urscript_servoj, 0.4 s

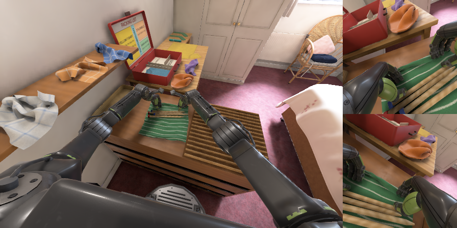R joints 62 -12 -53 25 34 -46 37, 655 76 714, -9 25 -96, 100 6 -8, 20, tips 15 29 124, 21 65 125, 4 65 125, -13 65 122, -27 67 109. L joints 49 27 -43 61 48 -60 28, 630 219 711, -14 -27 -95, -98 -7 16, 20, tips 15 -30 124, 21 -65 125, 4 -65 125, -12 -65 122, -28 -67 109. Torso joints 345. Base. Head 12 50. Camera 99 18 1309, 63 13 -77, 21 -98 0
servoj([1.0804, -0.2149, -0.9220, 0.4370, 0.6013, -0.7981, 0.6392]) # right
rq_move(201) # right
set_thumb([0.015, 0.029, 0.124]) # right
set_index([0.021, 0.065, 0.125]) # right
set_middle([0.004, 0.065, 0.125]) # right
set_ring([-0.013, 0.065, 0.122]) # right
set_little([-0.027, 0.067, 0.109]) # right
servoj([0.8499, 0.4754, -0.7526, 1.0566, 0.8445, -1.0410, 0.4813]) # left
rq_move(202) # left
set_thumb([0.015, -0.030, 0.124]) # left
set_index([0.021, -0.065, 0.125]) # left
set_middle([0.004, -0.065, 0.125]) # left
set_ring([-0.012, -0.065, 0.122]) # left
set_little([-0.028, -0.067, 0.109]) # left
set_torso([0.345])
set_base([0.000, 0.000, 0.0000])
set_head([0.2083, 0.8722])

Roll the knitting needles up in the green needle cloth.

servoj([1.0720, -0.1451, -1.0848, 0.5704, 0.6694, -0.8148, 0.7562]) # right
rq_move(162) # right
set_thumb([0.015, 0.022, 0.124]) # right
set_index([0.021, 0.072, 0.125]) # right
set_middle([0.004, 0.072, 0.125]) # right
set_ring([-0.013, 0.073, 0.122]) # right
set_little([-0.028, 0.074, 0.109]) # right
servoj([0.8238, 0.4961, -0.7490, 1.1091, 0.8320, -1.0323, 0.5055]) # left
rq_move(170) # left
set_thumb([0.015, -0.023, 0.124]) # left
set_index([0.021, -0.070, 0.125]) # left
set_middle([0.004, -0.071, 0.125]) # left
set_ring([-0.012, -0.073, 0.122]) # left
set_little([-0.028, -0.073, 0.109]) # left
set_base([0.000, 0.000, -0.0002])
set_head([0.2061, 0.8725])
